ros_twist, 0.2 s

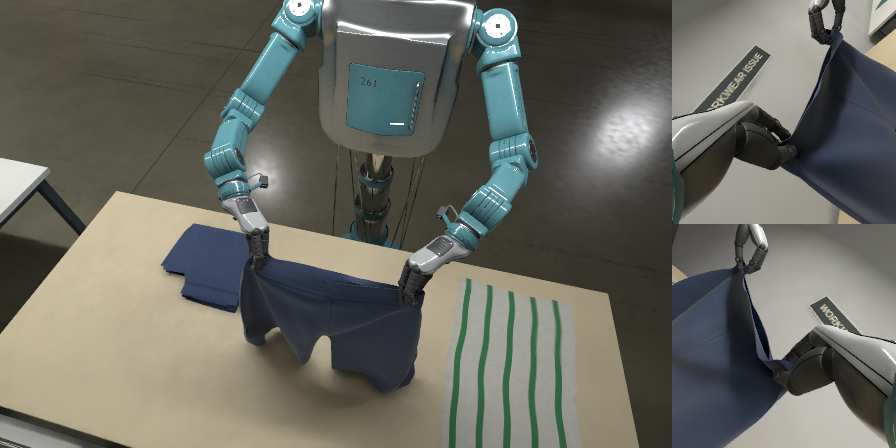R 657 -172 1279, 56 14 -82, 54 69 48, 0, tips 16 45 121, 16 58 125, 4 57 124. L 663 148 1279, 51 -12 -85, -60 66 -45, 0, tips 19 -44 122, 23 -57 126, 4 -49 123. Base. Camera 1018 78 1951, -59 -13 -80, -23 97 1

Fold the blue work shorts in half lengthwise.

right_twist: {linear: {x: -0.112, y: 0.000, z: -0.086}, angular: {x: 0.00, y: -0.05, z: -0.04}}
right_gripper: {position: 0.000}
right_thumb: {thumb_x: 0.000, thumb_y: 0.000, thumb_z: 0.000}
right_index: {index_x: 0.000, index_y: 0.000, index_z: 0.000}
right_middle: {middle_x: 0.000, middle_y: 0.000, middle_z: 0.000}
left_twist: {linear: {x: -0.111, y: 0.005, z: -0.084}, angular: {x: -0.01, y: -0.05, z: 0.01}}
left_gripper: {position: 0.000}
left_thumb: {thumb_x: 0.000, thumb_y: 0.000, thumb_z: 0.000}
left_index: {index_x: 0.000, index_y: 0.000, index_z: 0.000}
left_middle: {middle_x: 0.000, middle_y: 0.000, middle_z: 0.000}
cmd_vel: {linear: {x: 0.000, y: 0.000}, angular: {z: 0.00}}
